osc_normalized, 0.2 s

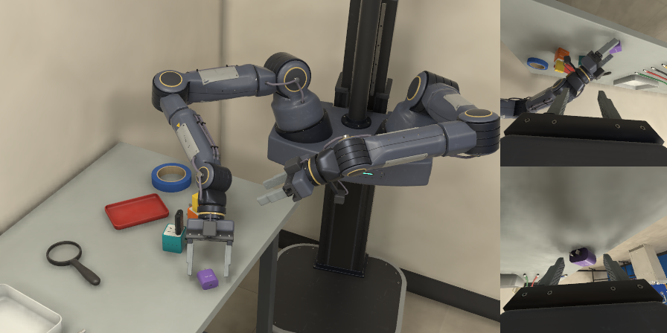R 646 -250 827, 69 15 -70, -22 98 0, 75. L 548 -141 1012, 2 -82 -58, 100 3 -1, 55. Camera 1901 139 1983, -81 -19 -55, -25 97 3

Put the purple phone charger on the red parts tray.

[0.036, 0.004, -0.040, 0.000, 0.000, 0.000, -0.36, 0.000, 0.000, 0.000, 0.000, 0.000, 0.000, 0.00]
